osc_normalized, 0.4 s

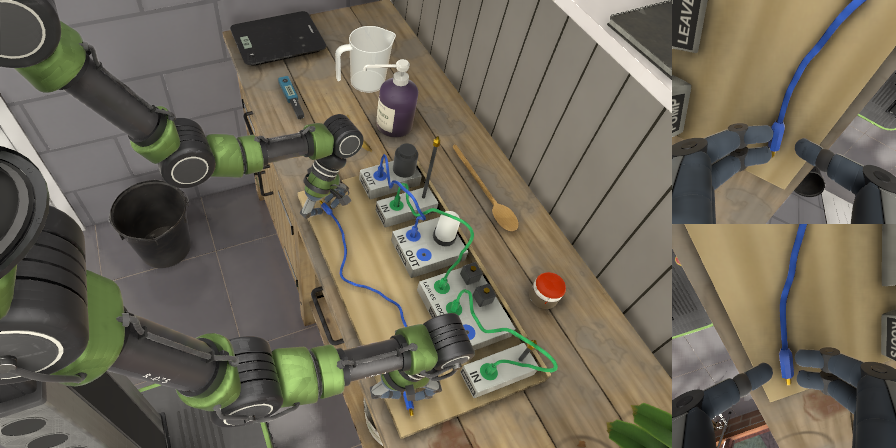R 526 -245 41, 12 -6 -99, 97 -20 13, 22, tips 0 -20 129, 12 19 131, -12 19 130. L 530 249 41, 10 8 -99, -92 -37 -13, 21, tips 0 19 130, 12 -19 131, -12 -19 130. Base. Camera 259 -512 1099, 21 54 -81, 94 -35 2

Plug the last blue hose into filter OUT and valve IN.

[0.018, -0.004, -0.089, 0.042, 0.174, 0.014, 0.65, 0.000, 0.000, 0.000, 0.000, 0.000, 0.000, 0.000, 0.000, 0.000, 0.044, 0.002, -0.090, -0.058, 0.167, -0.159, 0.66, 0.000, 0.000, 0.000, 0.000, 0.000, 0.000, 0.000, 0.000, 0.000, 0.000, 0.000, 0.000]
